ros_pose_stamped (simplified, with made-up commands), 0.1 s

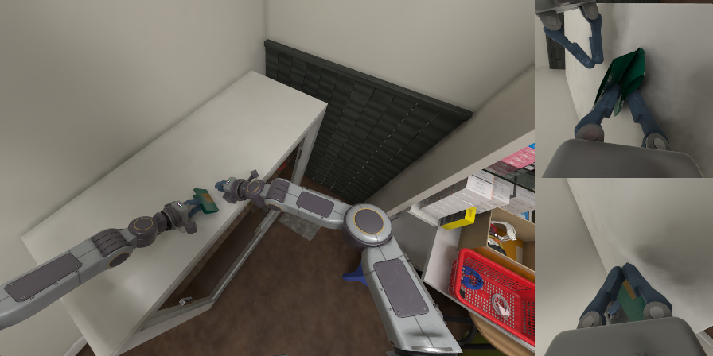R 523 128 957, 44 75 -50, -25 -43 -87, 0. L 471 199 942, 59 -58 -56, -44 34 -83, 9. Base. Head -6 60. Camera 226 -7 1512, 49 -5 -87, -10 -99 0
right_pose: {position: {x: 0.5230, y: 0.1280, z: 0.9574}, orientation: {x: -0.835, y: 0.227, z: -0.134, w: 0.483}}
right_gripper: {position: 0.0000}
left_pose: {position: {x: 0.4712, y: 0.1987, z: 0.9424}, orientation: {x: -0.368, y: 0.802, z: -0.440, w: 0.166}}
left_gripper: {position: 0.0090}
base: {forward: 0.0000, left: 0.0000, turn_left: 0.000}
head: {pan: -0.101, tilt: 1.052}

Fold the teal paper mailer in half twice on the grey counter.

right_pose: {position: {x: 0.5228, y: 0.1281, z: 0.9573}, orientation: {x: -0.835, y: 0.227, z: -0.134, w: 0.483}}
left_pose: {position: {x: 0.4600, y: 0.2078, z: 0.9434}, orientation: {x: -0.368, y: 0.802, z: -0.440, w: 0.167}}
left_gripper: {position: 0.0095}
base: {forward: 0.0001, left: 0.0002, turn_left: 0.000}
head: {pan: -0.103, tilt: 1.052}
